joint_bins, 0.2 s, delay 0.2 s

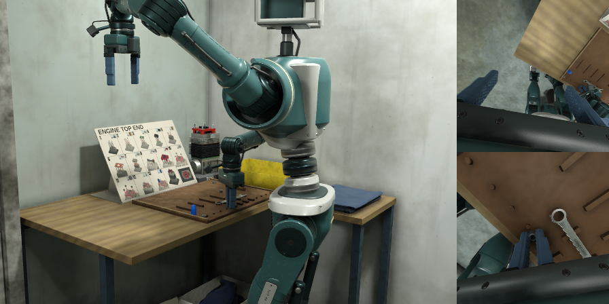R joints 37 48 -82 131 -138 88 34, 246 -155 845, 0 0 -100, 73 -68 0, 12. L joints 142 43 -118 94 126 -98 44, 430 231 1283, 0 0 -100, 0 -100 0, 110. Torso joints 481. Base. Camera -300 1401 1330, 33 -93 -18, -94 -34 2

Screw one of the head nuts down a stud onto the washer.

135 130 131 137 138 136 131 0 128 128 128 127 128 128 128 255 127 128 128 128
